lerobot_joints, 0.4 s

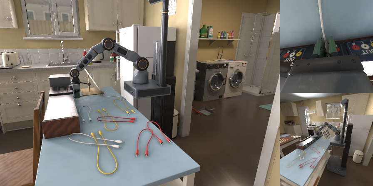R joints 4 53 82 0 45 -5, 591 -42 48, -1 0 -100, -2 100 0, 17. Torso joints 527. Base. Camera 650 1390 472, -37 -88 -28, -92 39 1
{"j1.pos": 4.4, "j2.pos": 53.1, "j3.pos": 82.3, "j4.pos": -0.2, "j5.pos": 44.9, "j6.pos": -5.2, "grip.pos": 18, "t1.pos": 527.5, "forward.pos": 0.0, "left.pos": 0.0, "turn_left.pos": 0.0}

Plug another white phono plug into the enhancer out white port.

{"j1.pos": 4.5, "j2.pos": 50.7, "j3.pos": 84.2, "j4.pos": -0.2, "j5.pos": 45.5, "j6.pos": -5.3, "grip.pos": 18, "t1.pos": 527.6, "forward.pos": 0.0, "left.pos": 0.0, "turn_left.pos": 0.0}
